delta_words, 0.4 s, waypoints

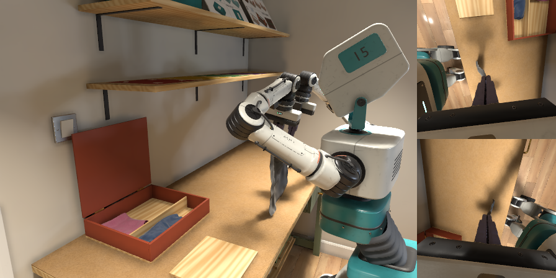R 359 321 1288, -22 98 2, 85 20 -48, 2. L 240 318 1082, -13 98 18, -85 -20 49, 2. Base. Camera 596, 0 25 97, 100 1 0

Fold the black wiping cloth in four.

R right 0 open 2 L right 0 open 1 B500500500
